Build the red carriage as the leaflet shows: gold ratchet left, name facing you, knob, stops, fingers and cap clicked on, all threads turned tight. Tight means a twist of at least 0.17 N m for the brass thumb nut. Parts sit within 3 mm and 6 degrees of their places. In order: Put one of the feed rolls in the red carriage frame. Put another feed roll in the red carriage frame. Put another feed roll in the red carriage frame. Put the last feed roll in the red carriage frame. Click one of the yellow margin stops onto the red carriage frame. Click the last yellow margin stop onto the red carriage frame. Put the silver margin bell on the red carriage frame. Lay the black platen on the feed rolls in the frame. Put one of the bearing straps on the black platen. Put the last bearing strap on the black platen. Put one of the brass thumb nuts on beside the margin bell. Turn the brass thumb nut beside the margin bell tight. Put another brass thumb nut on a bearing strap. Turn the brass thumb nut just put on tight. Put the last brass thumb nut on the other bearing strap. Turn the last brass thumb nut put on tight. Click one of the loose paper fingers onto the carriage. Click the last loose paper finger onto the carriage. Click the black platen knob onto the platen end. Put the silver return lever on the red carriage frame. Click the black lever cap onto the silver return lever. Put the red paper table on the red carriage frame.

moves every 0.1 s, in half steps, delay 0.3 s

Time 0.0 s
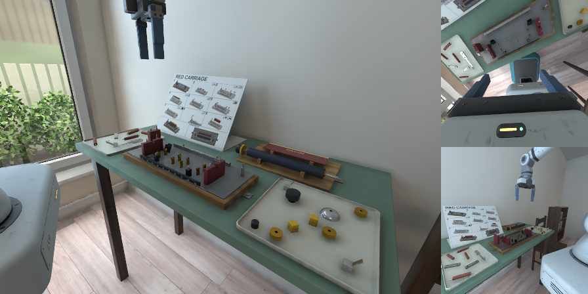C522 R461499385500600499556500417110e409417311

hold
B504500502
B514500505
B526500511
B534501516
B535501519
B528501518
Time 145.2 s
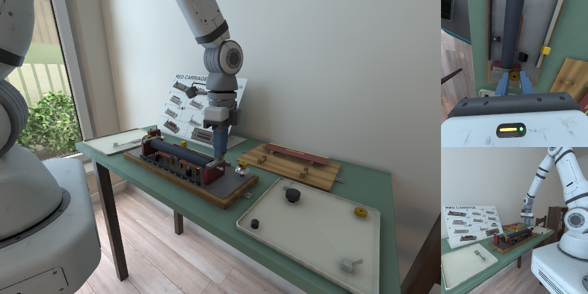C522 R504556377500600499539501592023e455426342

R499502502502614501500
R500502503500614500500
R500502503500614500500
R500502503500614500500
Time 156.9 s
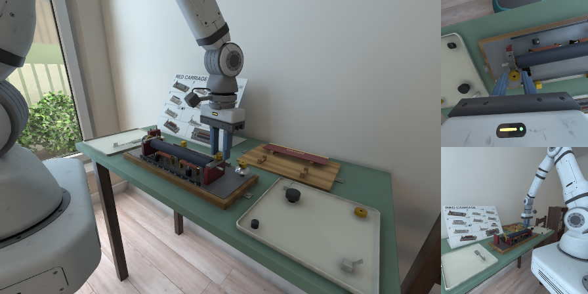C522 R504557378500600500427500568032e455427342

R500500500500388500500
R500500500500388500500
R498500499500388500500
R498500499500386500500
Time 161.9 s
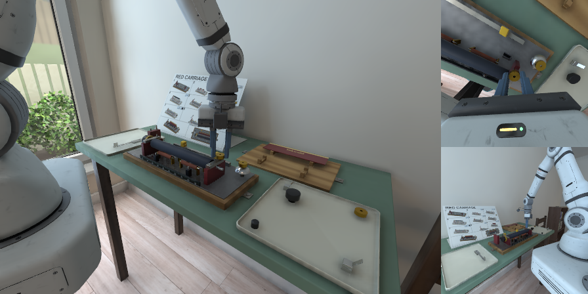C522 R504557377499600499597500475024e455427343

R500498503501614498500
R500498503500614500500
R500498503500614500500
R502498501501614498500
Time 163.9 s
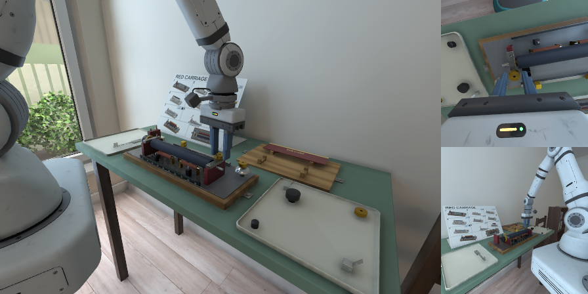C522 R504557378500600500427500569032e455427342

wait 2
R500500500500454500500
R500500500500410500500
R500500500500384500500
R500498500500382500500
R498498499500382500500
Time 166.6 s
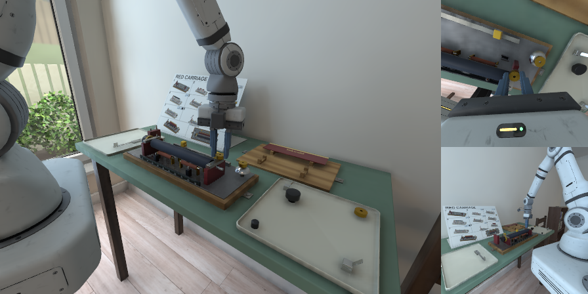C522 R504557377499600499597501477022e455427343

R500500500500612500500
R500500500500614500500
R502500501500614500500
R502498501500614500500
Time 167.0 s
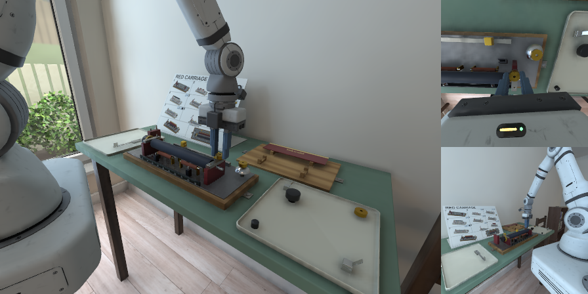C522 R504557377499600499576500435022e455427343

R502498501500614500500
R502498501500614500500
R502498501500614500500
R502498501500614500500
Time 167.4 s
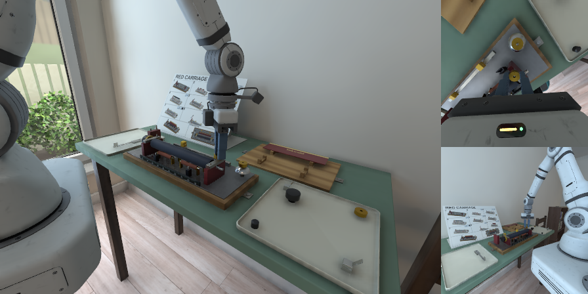C522 R504557377499600500507500400022e455427342

R502498501500616500500
R502498501500616500500
R502498501500614500500
R502498501501614498500
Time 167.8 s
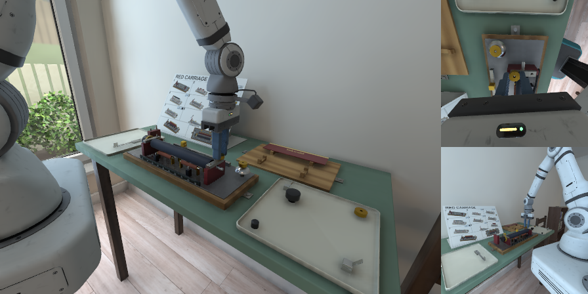C522 R504557377499600500434499425022e455427342

R502498501501616498500
R502498501500610500500
R502500501500574500500
hold
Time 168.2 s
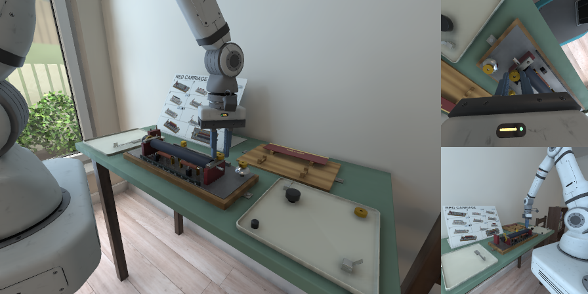C522 R504557377500600501400500492025e455427342

R500500500500508500500
R501500498500502500500
hold
hold
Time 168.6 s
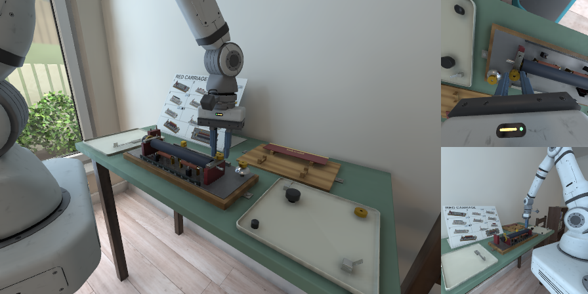C522 R504557378500600500403500525024e455427342

R501500498498500499510
R501500498498500499508
hold
hold
hold
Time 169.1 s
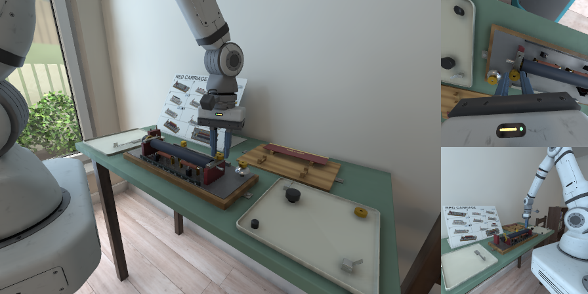C522 R504557378500600500403500525027e455427342

hold
R500484500
R507468498500498500500
R533466487500494500500
R562478475500492500500
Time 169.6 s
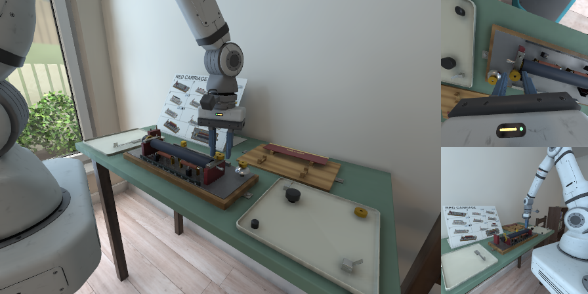C522 R504556377500600500403500525031e455426342

R590490468500488500500
R604494464500486500503
R609496460500486500500
R610496459500486500505
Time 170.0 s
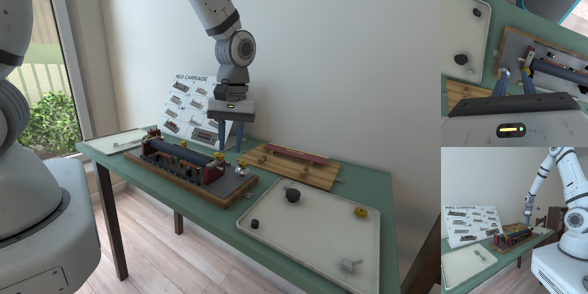C522 R515551374500600500402500520031e457427339

R609498460500486500500
R607500459500486500500
R609502460498486499500
R609504460500486497500
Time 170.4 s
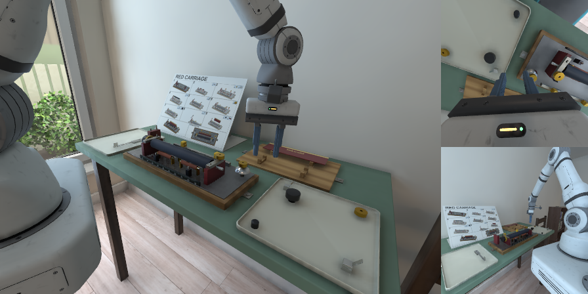C522 R537551365499600501401499510036e470433338

R608508462500486497500
R606516460500486500500
R606526460500486500500
R602536462500486500500
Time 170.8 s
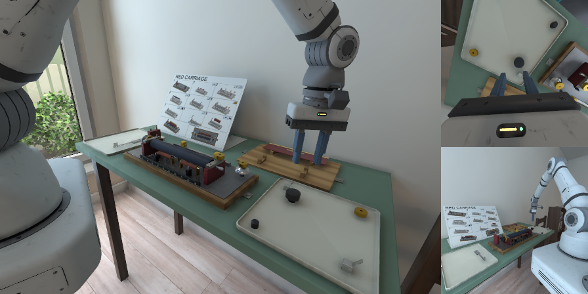C522 R559552357500600501400500500036e484441335

R588552467500486497500
R570566475500486497500
R542566485500490497500
R520552493500494500500
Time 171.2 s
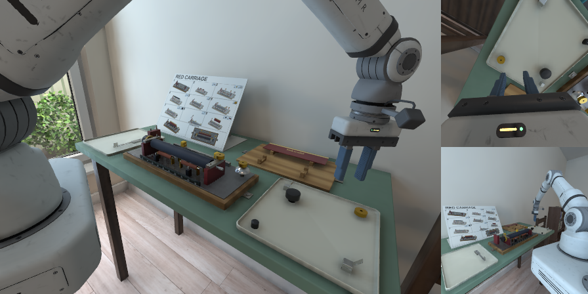C522 R579559350499600501400499490036e498456333

R507526498500496500500
R500510500
hold
hold
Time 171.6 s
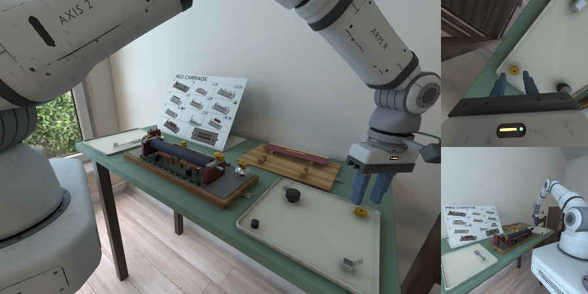C522 R584570347499600501401499485036e505465333

hold
R498512499
R497524500
R497532500
R499528502
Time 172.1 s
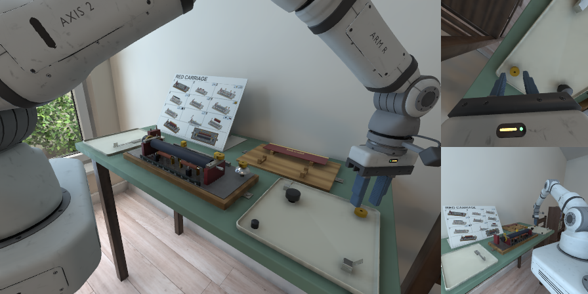C522 R584570348499600501401499485036e505465333

R500516500
hold
hold
R498500499498500499464
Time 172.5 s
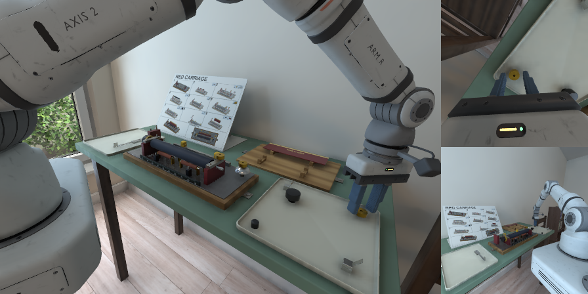C522 R584575348499600501401499485036e506468333

hold
hold
hold
hold
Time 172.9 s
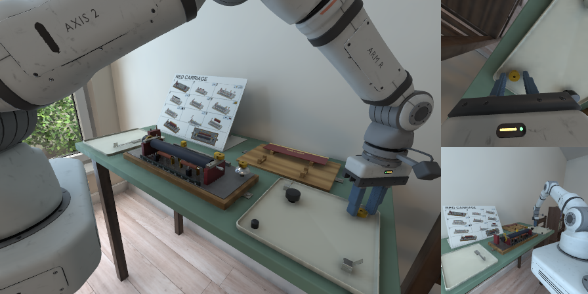C522 R584576347500600500401500485030e506467333

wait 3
R500478500500492500500
R496458502500480500500
R487434507501454498500
R472426514502430501500
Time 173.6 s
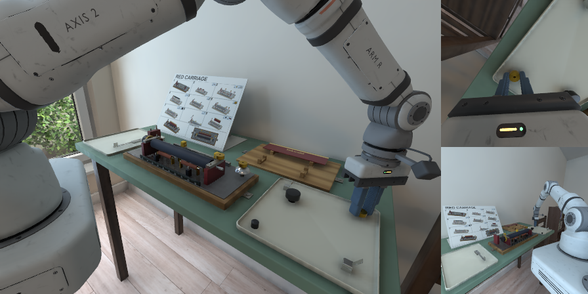C522 R584576347500600500401500484022e506467333

R456426521500414500500
R442436529499410502500
R430450535499408502500
R425460538499408502500
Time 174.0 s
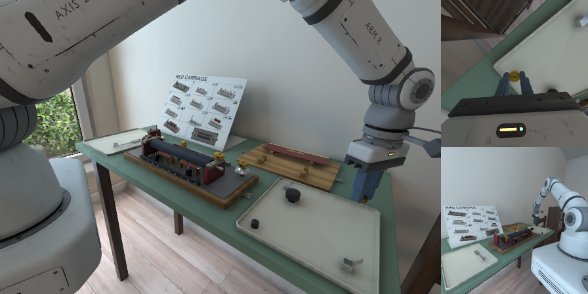C522 R581563349500600501413500451022e499457333

R421470540500410500500
R421476540502410501500
R420482539500410503500
R418486541499408502500
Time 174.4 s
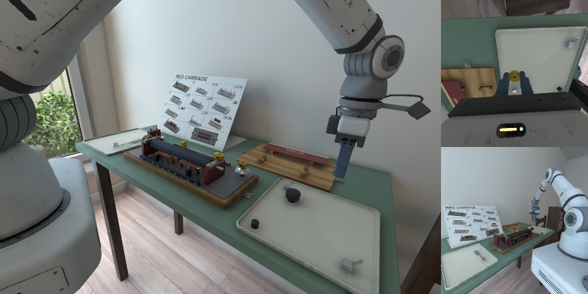C522 R567553357500600500460500409022e488445336

R417488542500408500500
R417490542500410500500
R418492541499410502500
R420494542499410502500
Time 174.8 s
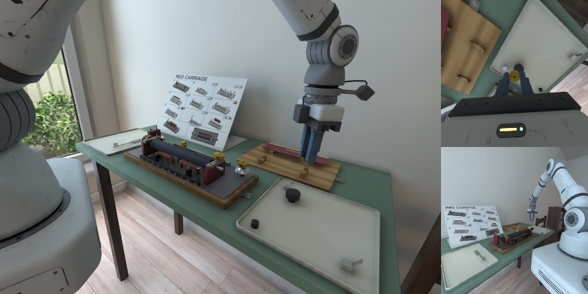C522 R551550365499600499521500402022e477437339

R417496542500410500500
R417498542502410501500
R417498542502408501500
R420500542499408502500
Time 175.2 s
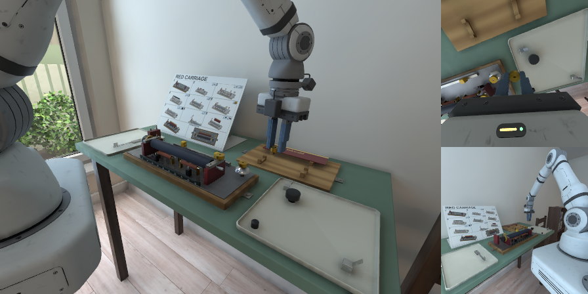C522 R532548374500600499580500440022e467432341

R419500543500410500500
R417500542500410500500
R417498542500410500500
R418500541499410502500
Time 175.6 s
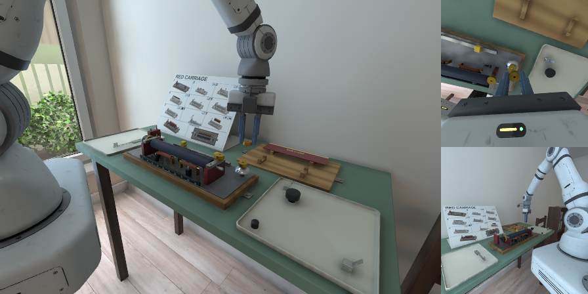C522 R518548382500600499600500491022e458428344

R419500543499410502500
R419500543502410501500
R417498542502410501500
R418500541502410501500
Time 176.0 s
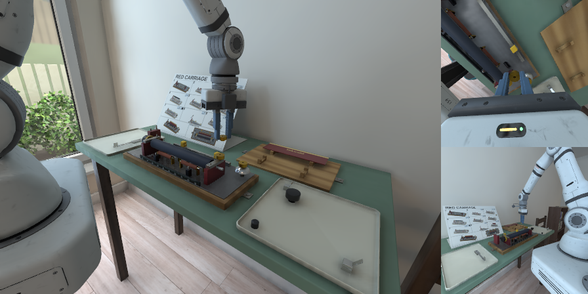C522 R501548391500600498586501551022e450426345

R418502541499408502500
R419502543500410500500
R417500542500410500500
R417502542502410501500
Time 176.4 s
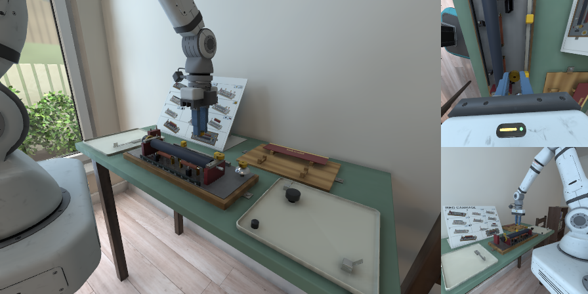C522 R485548399501600499539500592022e443424347

R417504542500410503500
R419504543499410502500
R420506542500412500500
R425508538500416500500
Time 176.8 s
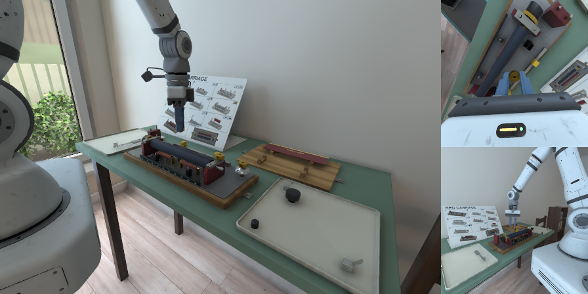C522 R469549408501600500477501597022e437424350

R446516527500438503500
R469520517500462503500
R488516506
R496506502500496500500
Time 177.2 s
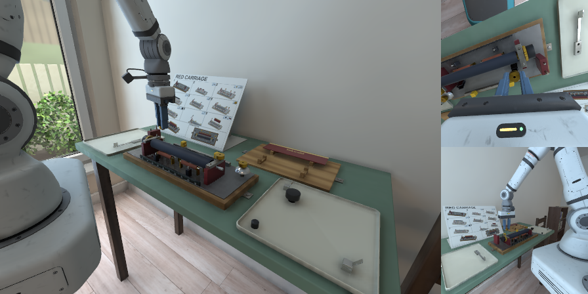C522 R452551417501600499424501565022e432425354

hold
hold
hold
R500506497
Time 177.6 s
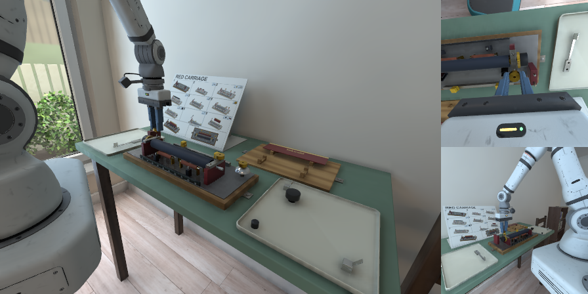C522 R450553417501600500419501559022e432426356

R498510496
R500510497
R500504500
R500506500
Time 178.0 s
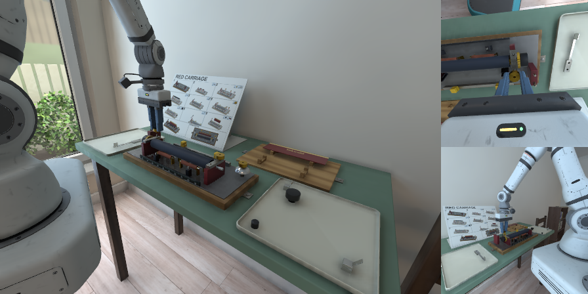C522 R450554417500600500420501559022e432426357

R500508500
R500508500
hold
hold
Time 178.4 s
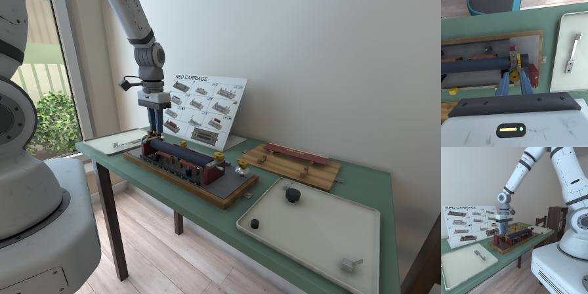C522 R450555417500600500420501559022e433426358

R500500500501498498500
hold
hold
R502504501
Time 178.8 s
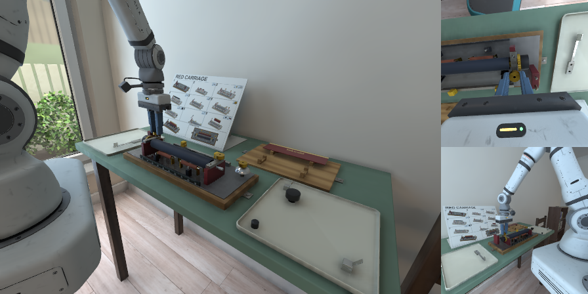C522 R450556417501600500419501559022e433426358

R502508501500508500500
R502508501500546500500
R502504501500588500500
R502504501500614500500
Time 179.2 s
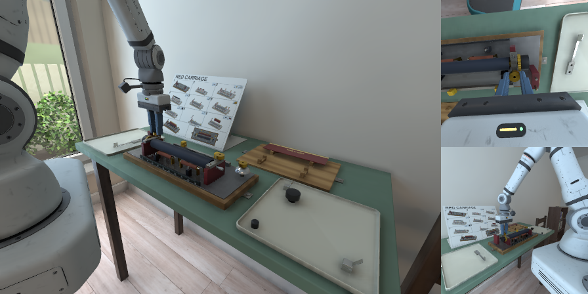C522 R450557417501600500420501560023e433427359

R502504501500618500500
R502504501501620498500
R502504501501620498500
R502504501500620500500
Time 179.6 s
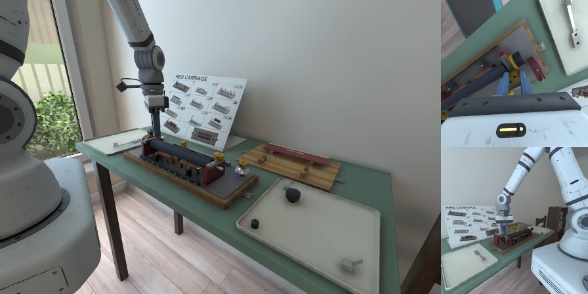C522 R450557417501600499475501597022e433427359

R502504501502620501500
R502504501503620500500
R502504501501620498500
R502502501500620500500
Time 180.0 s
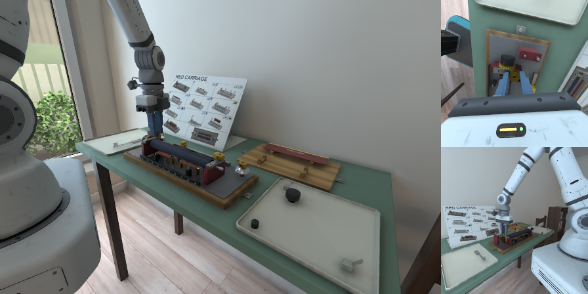C522 R450557417500600499554501584022e433427359

R502502501500620500500
R502502501500620500500
R502502501500620500500
R500502500500620500500
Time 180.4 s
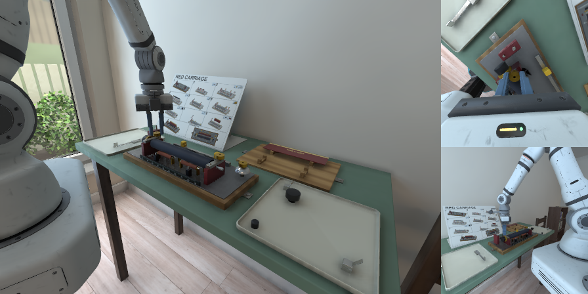C522 R450557417500600499598500518022e433427359

R500502500500620500500
R500502500500620500500
R500502500500620500500
R500502500501620498500
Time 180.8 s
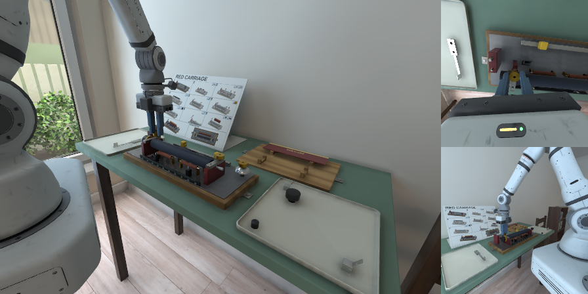C522 R450557417500600499580500440022e433427359

R502502501501620498500
R500502503500618500500
R500502503502620501500
R500502503502620501500
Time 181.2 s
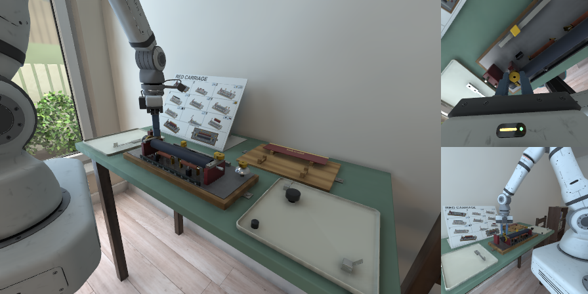C522 R450557417500600499501499400022e433427359

R500502503501620498500
R500502503501620498500
R500502503501620498500
R500502503503620500500
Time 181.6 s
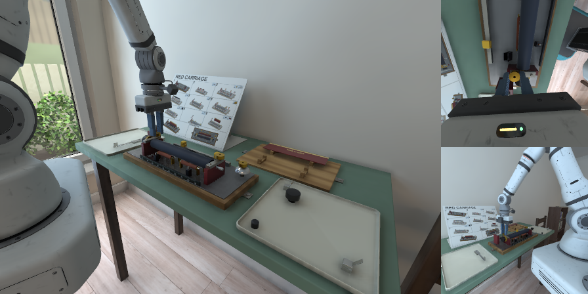C522 R450557417500600500436499424022e433427359

R500502503503612500500
R500502503501574498500
R500502503500532500500
hold
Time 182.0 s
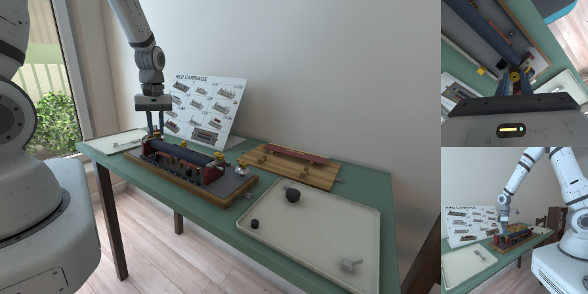C522 R450557417500600500400500493022e433427359

hold
R500502503501500498510
R500502503501500498509
hold
